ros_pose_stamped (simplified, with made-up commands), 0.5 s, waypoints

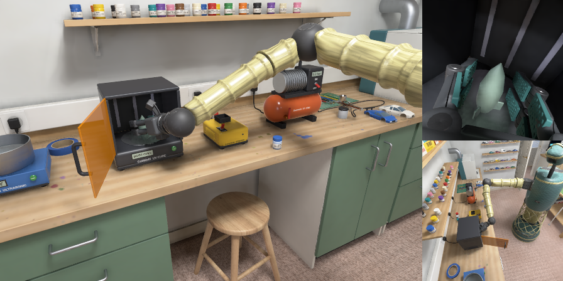R 939 -415 922, 86 -43 -29, -45 -89 -1, 58. Camera 400 377 1278, 31 -86 -41, -94 -33 -2
pose: {position: {x: 0.9395, y: -0.4152, z: 0.9222}, orientation: {x: 0.780, y: -0.188, z: 0.582, w: 0.133}}
gripper: {position: 0.0581}

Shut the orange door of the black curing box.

pose: {position: {x: 0.8703, y: -0.3667, z: 0.9301}, orientation: {x: 0.780, y: -0.187, z: 0.582, w: 0.135}}
gripper: {position: 0.0872}
